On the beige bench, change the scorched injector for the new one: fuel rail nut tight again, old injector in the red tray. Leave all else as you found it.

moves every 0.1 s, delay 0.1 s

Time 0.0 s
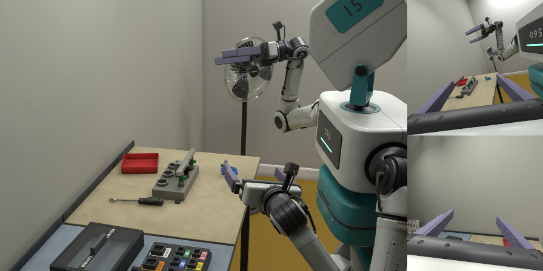C522 R510590635402507482485537592128e576656672 L528638528481507598597518518128e588690449

hold
R500498500 L500498500
R500492500e500492500 L500492500e500492500
R500485500e500485499 L500485500e501484500
R500478500e500478500 L500479500e500479500
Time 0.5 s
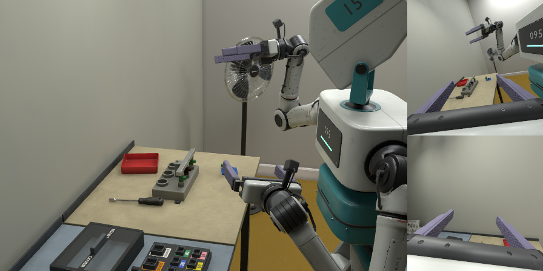C522 R510586635402507482485537592128e576652672 L528634528481507598597518518128e588686449

R500474500e501473503 L500474500e496477498
R500474500e501473503 L500474500e496477498
R500478500e500478501 L500478500e499479500
R500480500e500480500 L500480500e500480501
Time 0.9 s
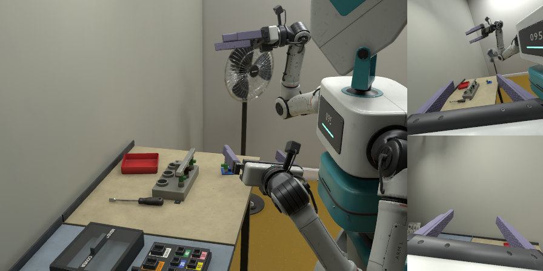C522 R510575635402507482485537592128e576641673 L528623528481507598597518518128e587677449

R500481500e500482499 L500481500e501481501
R500481500e500482499 L500481500e501480500
R500481500e500481499 L500481500e501480500
R500481500e500481499 L500481500e501480500
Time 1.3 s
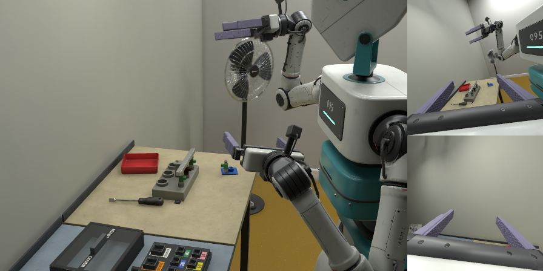C522 R510568635402507482485537592128e576635673 L528616528481507598597518518128e587670449

R500484500e499485497 L500484500e504482502
R500491500e498492496 L500490500e505487502
L500497500
hold
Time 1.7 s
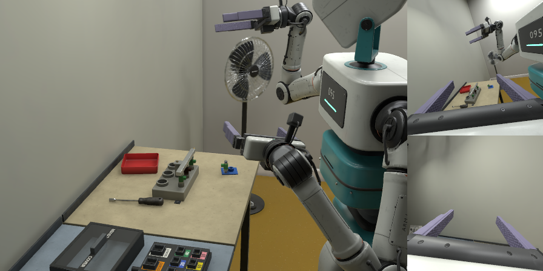C522 R510562635402507482485537592128e576629672 L528610528481507598597518518128e589662449

hold
hold
hold
B500500498
B500500493
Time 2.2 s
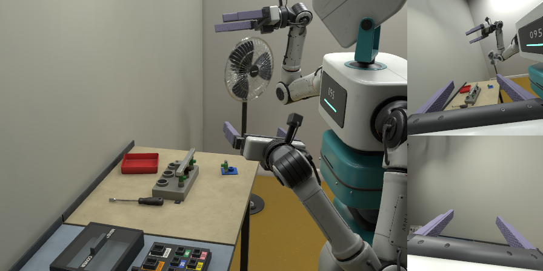C522 R510562635402507482485537592128e576629672 L528610528481507598597518518128e588662449

B500500485
B500500476
R501500501 B500500467
L500500501 B500500460
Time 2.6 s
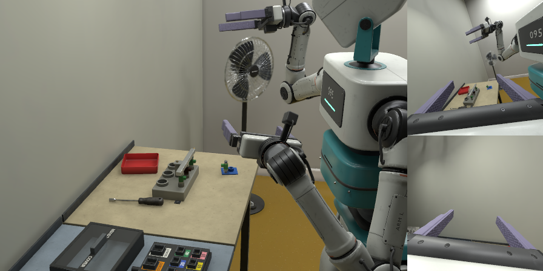C522 R515562640401507487490537592128e585629675 L527610533486507599598518512128e582662451

B500500453
B500500446
B500500440
R501499501 B500500435
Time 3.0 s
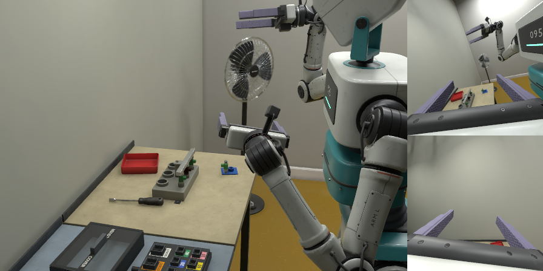C522 R530562655400507502504537593128e606629678 L526610547501507600598518497128e567662458

B500500430
B500500426
B500500423
B500500420
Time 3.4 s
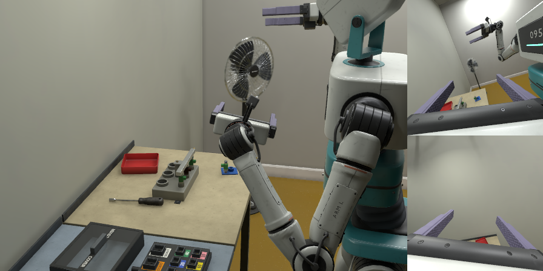C522 R552562669402507520522537590128e627629678 L528610564520507598596518479128e553662467

B500500418
B500500418
B500500418
L500500500 B500500419
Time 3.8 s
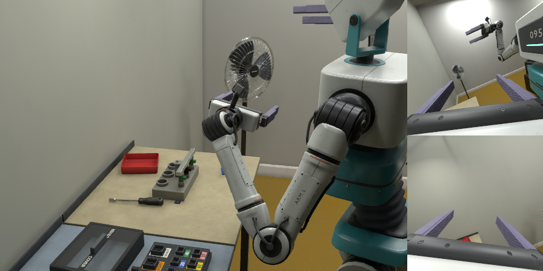C522 R589562682412507547546537581128e667629668 L536610587546507588587518453128e532662490

B500500420
L500500500500500500500 B500500423
B500500426
B500500430
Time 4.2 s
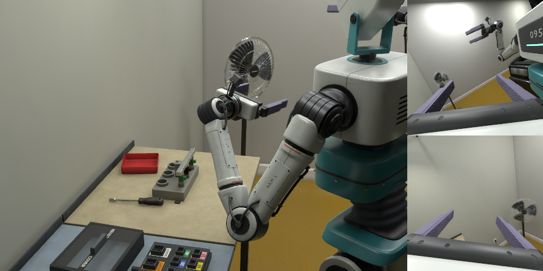C522 R622562684425507566564537568128e694629653 L548610605566507575573518434128e521662512

B500500435
B500500441
B500500448
R499500500 B500500454
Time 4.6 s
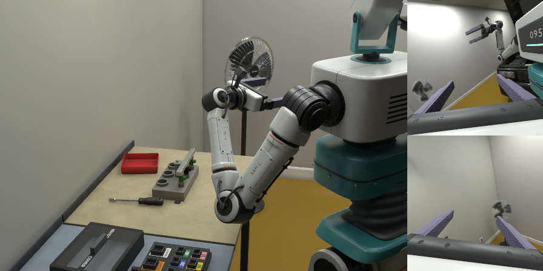C522 R645562681438507578574537556128e709629640 L559610616578507562560518422128e517662526

B500500461
B500500469
B500500477
R499500501 L499500499 B500500485
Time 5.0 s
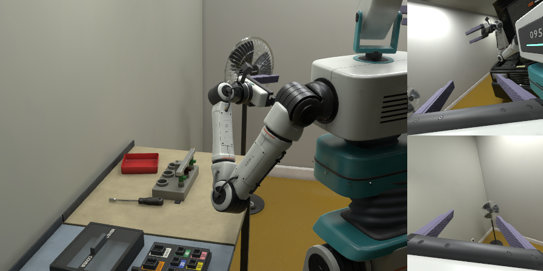C522 R663562676449507586581537546128e721628627 L569610623585507552550518415128e515662540

B500500493
R499500500 L499500500 B505500499
B515500501
B527500500
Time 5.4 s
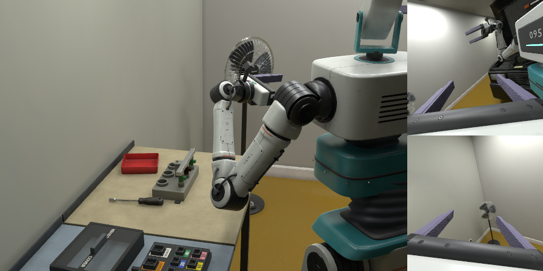C522 R665562675450507587582537544128e722628626 L570610624586507550548518414128e515662541

B539500500
B549500500
B557500500
B561500500
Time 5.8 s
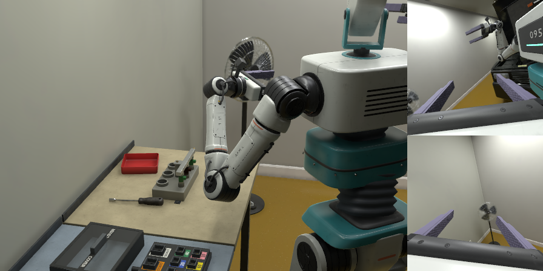C522 R657562693450507587582537544128e713628646 L563610641586507550548518414128e507662562

B563500500
B563500500
R500500500 B561500500
B555500500
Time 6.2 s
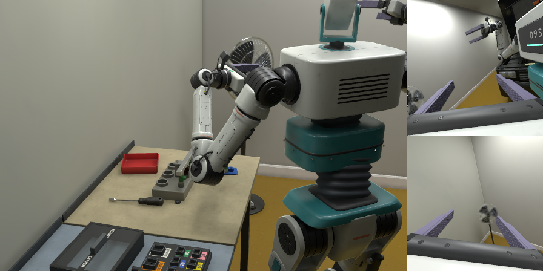C522 R648562716450507587582537544128e705628666 L554610664586507550548518414128e499662581

B548500500
B538500500
B527500500
B515500500
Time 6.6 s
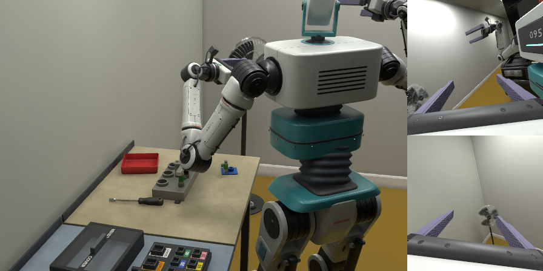C522 R640562736450507586582537544128e697628686 L545610684586507550548518414128e491662601

B504500502
B499500508
B499500517
B500500527
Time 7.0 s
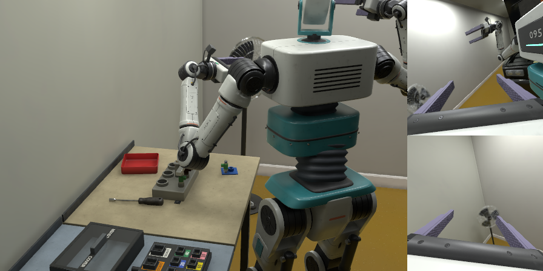C522 R638562740449507586581537545128e695628690 L544610687586507551549518415128e489662603

R498501502 B500500537
L499500499 B501500545
B501500553
R499500500 B500500560
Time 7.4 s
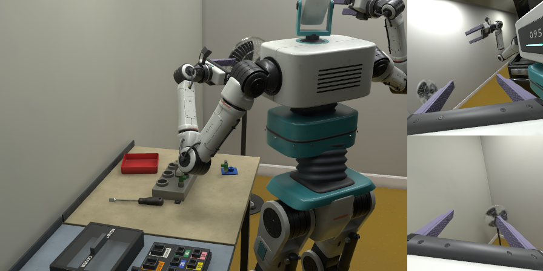C522 R624562744441507580576537553128e686628701 L536610681580507560558518420128e491662593

B500500567
B500500572
L500500500500499500500 B500500575
R499500500 B500500578
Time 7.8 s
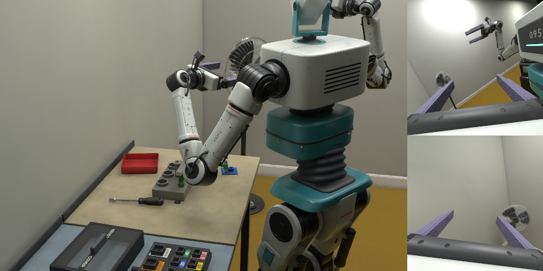C522 R596562748426507567564537567128e666628718 L522610669567507574572518433128e496662573

B500500580
B500500581
B500500580
B500500577
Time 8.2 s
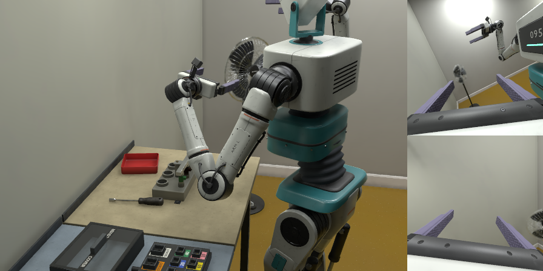C522 R558562744411507544544537582128e631628736 L509610648543507590588518456128e512662546

B500500574
B500500570
B500500565
B500500559
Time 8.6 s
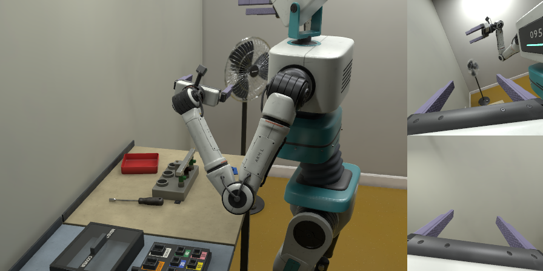C522 R530562734403507524525537590128e603628742 L503610630522507597596518477128e527662531

R501500501 B500500552
B500500543
L500500501500501500500 B500500534
B500500525
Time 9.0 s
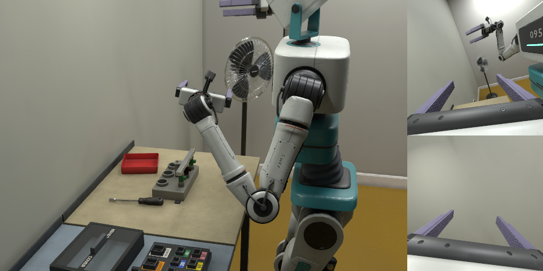C522 R512562724401507509511537592128e585628742 L501610616508507599598518491128e538662523

R501500500 B500500516
R502500501
hold
L500500501
